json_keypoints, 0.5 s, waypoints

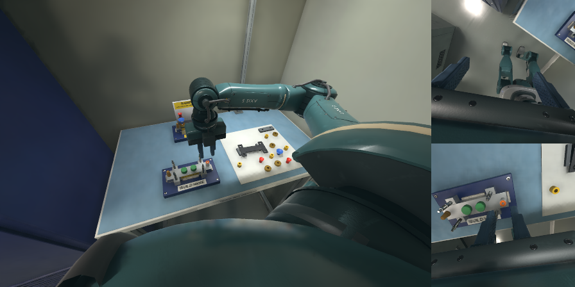R 374 -201 110, 0 0 -100, -30 -95 0, 26. L 300 217 337, 0 0 -100, 0 -100 0, 110. Base. Head -34 46. Camera 96 -46 478, 58 -40 -71, -57 -82 0
{"right": {"points": [373.3, -200.6, 230.1, 380.8, -178.5, 110.1, 366.8, -222.7, 110.1]}, "left": {"points": [300.2, 216.9, 456.5, 300.4, 151.8, 336.6, 300.2, 281.8, 336.5]}, "base": [0.0, 0.0, 0.000], "head": [-0.601, 0.795]}

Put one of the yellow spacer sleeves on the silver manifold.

{"right": {"points": [323.0, -318.0, 166.0, 329.9, -295.6, 46.1, 316.3, -340.0, 46.0]}, "left": {"points": [300.2, 216.8, 456.5, 300.4, 151.7, 336.5, 300.2, 281.7, 336.5]}, "head": [-0.599, 0.794]}
